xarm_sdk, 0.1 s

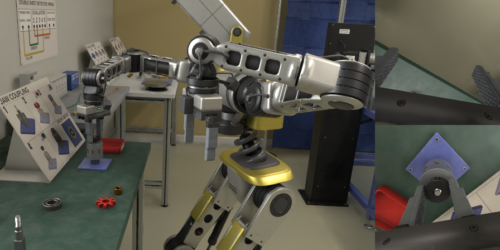R 441 -217 895, 0 0 -100, 82 57 0, 34. L 294 348 1043, 0 0 -100, 0 100 0, 110. Base. Camera 622 1091 1322, -36 -89 -28, -93 36 5
right.set_servo_cartesian([441.5, -216.9, 894.9, -179.9, -0.2, 124.9])
right.set_gripper_position(260)
left.set_servo_cartesian([294.1, 348.1, 1043.4, 180.0, 0.0, -180.0])
left.set_gripper_position(850)
base.move(0.0, 0.0, 0.0)

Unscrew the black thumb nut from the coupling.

right.set_servo_cartesian([441.3, -216.7, 895.0, -179.9, -0.2, 153.9])
right.set_gripper_position(0)
base.move(-0.1, 0.0, 0.0)
